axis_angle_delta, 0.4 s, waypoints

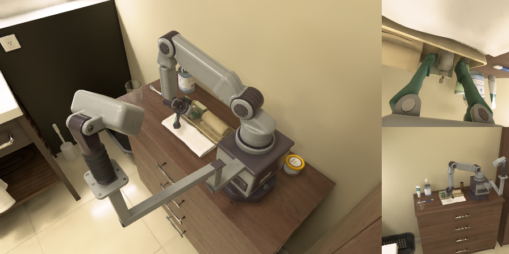R 371 -47 45, 14 -63 -76, 98 20 2, 46. Camera -271 493 832, 53 -44 -73, -64 -77 0

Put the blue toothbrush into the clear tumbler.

position: 0.3 2.6 2.9; rotation: 0.55 -0.35 -0.76 12.5
